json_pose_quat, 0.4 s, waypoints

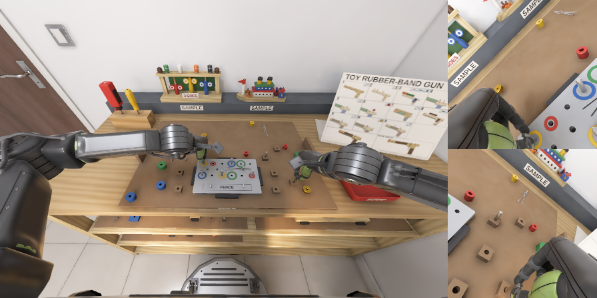R 390 -251 66, 0 0 -100, 100 -8 0, 0, tips 15 36 124, 17 55 126, 6 44 66, -10 41 59, -22 41 53. L 473 81 53, 2 0 -100, -98 21 -2, 0, tips 16 -38 125, 16 -57 125, 6 -44 66, -10 -42 58, -22 -41 53. Base. Head 0 46. Camera 103 -1 493, 69 0 -72, 0 -100 0
{"right": {"position": [0.390, -0.251, 0.066], "rotation": [0.002, 0.733, 0.680, 0.000], "gripper": 0.000, "thumb": [0.015, 0.036, 0.124], "index": [0.017, 0.055, 0.126], "middle": [0.006, 0.044, 0.066], "ring": [-0.010, 0.041, 0.059], "little": [-0.022, 0.041, 0.053]}, "left": {"position": [0.473, 0.081, 0.053], "rotation": [0.006, -0.630, 0.777, -0.006], "gripper": 0.000, "thumb": [0.016, -0.038, 0.125], "index": [0.016, -0.057, 0.125], "middle": [0.006, -0.044, 0.066], "ring": [-0.010, -0.042, 0.058], "little": [-0.022, -0.041, 0.053]}, "base": [0.000, 0.000, 0.000], "head": [0.002, 0.802]}

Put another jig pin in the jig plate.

{"right": {"position": [0.395, -0.214, 0.102], "rotation": [-0.002, 0.708, 0.706, -0.002], "thumb": [0.016, 0.045, 0.122], "index": [0.018, 0.046, 0.123], "middle": [0.006, 0.045, 0.065], "ring": [-0.011, 0.042, 0.058], "little": [-0.021, 0.041, 0.053]}, "left": {"position": [0.473, 0.081, 0.059], "rotation": [0.006, -0.630, 0.776, -0.007], "gripper": 0.008, "thumb": [0.016, -0.030, 0.125], "index": [0.016, -0.064, 0.126], "middle": [0.006, -0.044, 0.068], "ring": [-0.010, -0.042, 0.060], "little": [-0.022, -0.039, 0.055]}}
